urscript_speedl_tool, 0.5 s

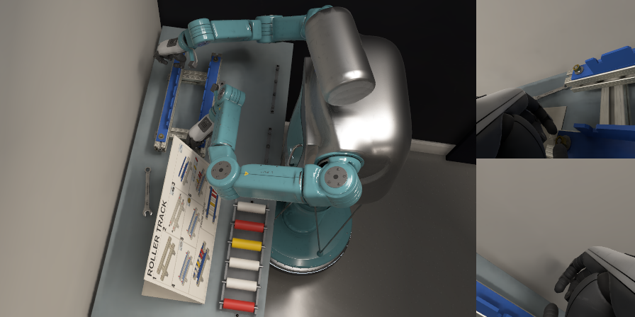R -163 1421 992, 0 100 0, -96 0 28, 9, tips 17 30 106, 18 64 107, 6 43 74. L -59 1498 746, 0 100 -1, 80 0 59, 8, tips 18 -31 106, 18 -64 108, 6 -44 74. Base. Camera 2365, 4 91 42, 100 -4 0

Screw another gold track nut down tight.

speedl(in_tool([-0.066, 0.006, 0.030, 0.01, -0.01, -1.06]), a=5) # right
rq_move(233) # right
set_thumb([0.000, 0.001, 0.000]) # right
set_index([0.001, -0.002, -0.001]) # right
set_middle([0.000, -0.001, 0.001]) # right
speedl(in_tool([0.000, 0.001, 0.008, 0.00, 0.01, 0.01]), a=5) # left
rq_move(234) # left
set_thumb([0.000, 0.000, 0.000]) # left
set_index([0.000, 0.000, 0.000]) # left
set_middle([0.000, 0.000, 0.000]) # left
set_base([0.000, 0.000, 0.000])
